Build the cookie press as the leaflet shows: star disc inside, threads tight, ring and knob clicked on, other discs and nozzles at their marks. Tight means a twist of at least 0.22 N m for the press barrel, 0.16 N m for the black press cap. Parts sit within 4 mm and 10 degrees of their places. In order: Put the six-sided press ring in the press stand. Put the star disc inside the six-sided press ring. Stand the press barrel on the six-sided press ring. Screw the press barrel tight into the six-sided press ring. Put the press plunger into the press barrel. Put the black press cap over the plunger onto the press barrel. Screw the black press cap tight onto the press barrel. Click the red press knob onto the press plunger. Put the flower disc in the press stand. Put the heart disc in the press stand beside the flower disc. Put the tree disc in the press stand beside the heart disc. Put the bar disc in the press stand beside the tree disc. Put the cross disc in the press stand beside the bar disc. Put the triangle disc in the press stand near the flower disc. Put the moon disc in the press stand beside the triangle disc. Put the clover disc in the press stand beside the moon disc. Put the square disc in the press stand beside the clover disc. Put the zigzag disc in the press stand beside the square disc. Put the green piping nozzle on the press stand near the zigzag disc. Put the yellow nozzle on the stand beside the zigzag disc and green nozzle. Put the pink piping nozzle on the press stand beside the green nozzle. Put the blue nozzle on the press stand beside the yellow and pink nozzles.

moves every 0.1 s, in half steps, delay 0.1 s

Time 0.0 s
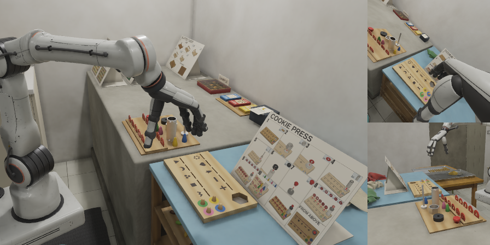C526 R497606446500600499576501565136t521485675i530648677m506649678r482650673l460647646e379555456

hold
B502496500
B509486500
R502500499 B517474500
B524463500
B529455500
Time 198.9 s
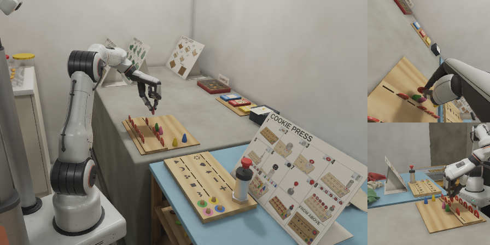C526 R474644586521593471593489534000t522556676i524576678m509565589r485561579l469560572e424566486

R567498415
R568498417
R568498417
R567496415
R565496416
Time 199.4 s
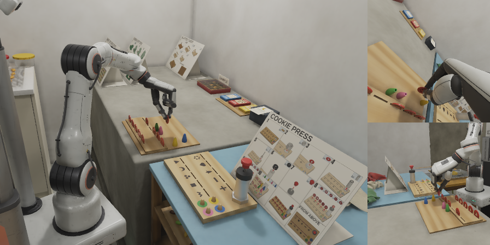C526 R493644563521593471593490534000t522556676i524576678m509565589r485561579l469560572e427559468

R567498415
R569498416501500497500
R568498417
R567496415
R568498417
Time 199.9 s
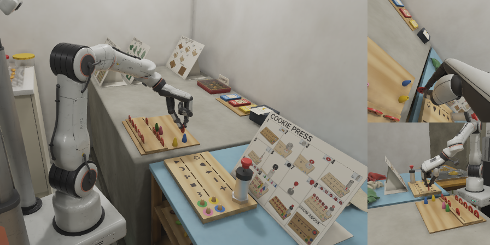C526 R511644540521594472593489534000t522556676i524576678m509565589r485561579l469560572e425555453

R567506419
R565516420
R557532428
R547544439
R532546459
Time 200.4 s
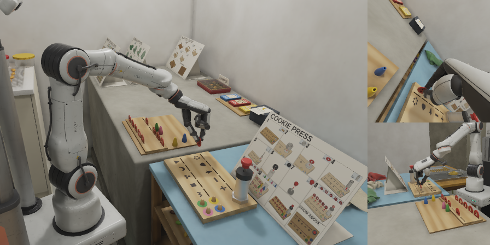C526 R528651520521594472593490534000t522556676i524576678m509565589r485561579l469560572e424555448

R515536480
R506520493
hold
hold
R498498501499500498500
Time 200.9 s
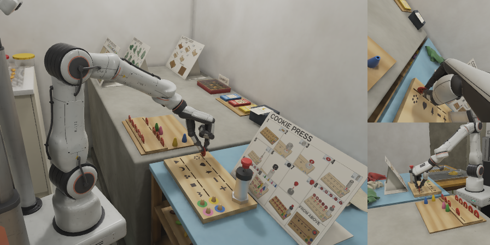C526 R530656518521593472593489534000t522556676i524576678m509565589r485561579l469560572e425555449

hold
R500500500
hold
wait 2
Rt502508497
hold
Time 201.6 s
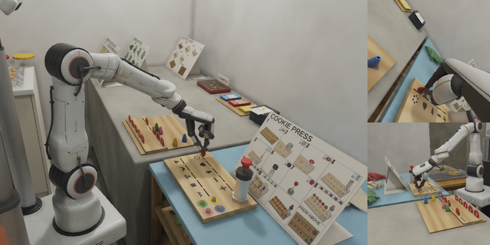C526 R530657518522593471593489534000t522556676i524576678m509565589r485561579l469560572e425555449

R500500500
hold
hold
hold
R499502498502498499500
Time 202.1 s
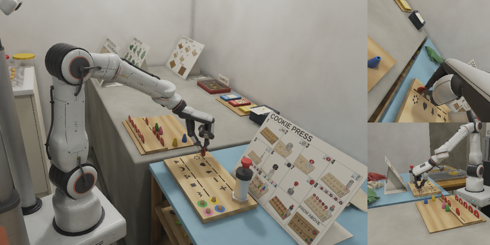C526 R530657518522593471593489534000t522556676i524575678m509565589r485561579l469560572e425555449

R497506499
R497508499
R499508498
hold
R499502498
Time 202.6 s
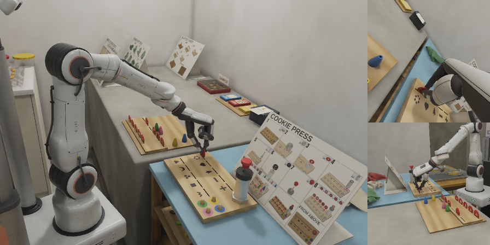C526 R530659518522593472593488535000t522556676i524575678m509565589r485561579l469560572e425555449

hold
hold
hold
R501508497
R502518499
R500518500
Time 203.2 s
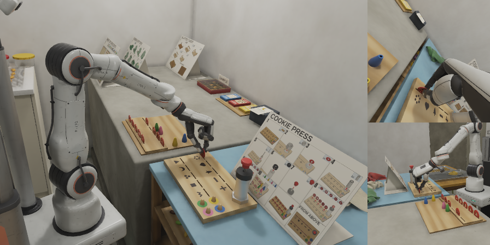C526 R530660518522593472593488535000t522556676i524575678m509565589r485561579l469560572e426555450

R499512498
R499506498
hold
hold
hold
Rt501505499i500496499
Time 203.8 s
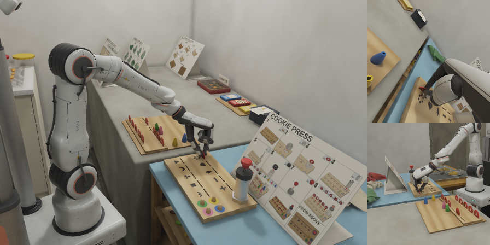C526 R530663518522593472593488535000t522556676i524575678m509565589r485561579l469560572e427555451

R499500498t500501500i500499500
Rt500499500i500501500
Rt500498500i500501500
Rt500498500i500502500
Rt501497500i500503500
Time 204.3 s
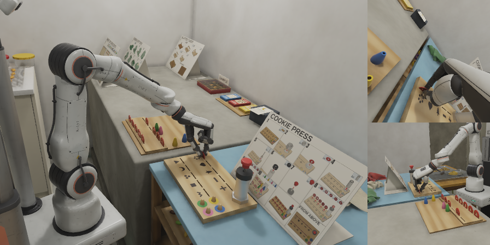C526 R530663518522593472593488535000t522553676i523577678m509565589r485561579l469560572e427555451

Rt500493500i499509500m500497504r500498505l501498504
Rt500495500m500499505l500498504
Rm500498510r500497510l501497508
Rt500498501m500500507r500499506l500499505
Rm500500504r500500505l501500504
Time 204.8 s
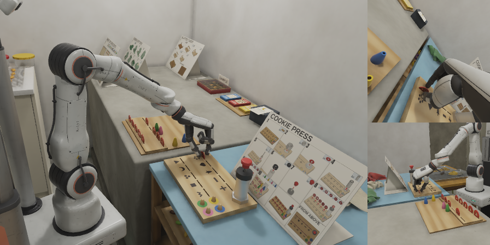C526 R530663518522593472593488535005t522548676i523586678m509562599r486558589l469556580e427555451

Rt499498501m500500503r500500503l501500502
Rm500500503r500500503l501500502
Rt500498500r500500503l500500502
Rt500498500m499500503r500499502l500500502
Rm499500503
R499494498l501499501
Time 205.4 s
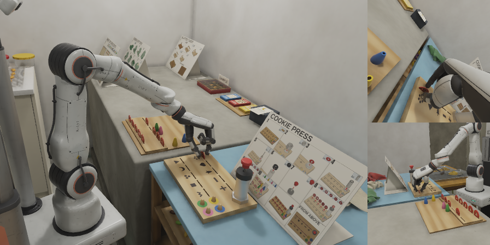C526 R530663518522593472593488535006t521547677i523586678m509562604r486557593l469556584e427555451

R499484498l501499501
R498474501m500500501
R493466503t500501500
R479456512
R458446523
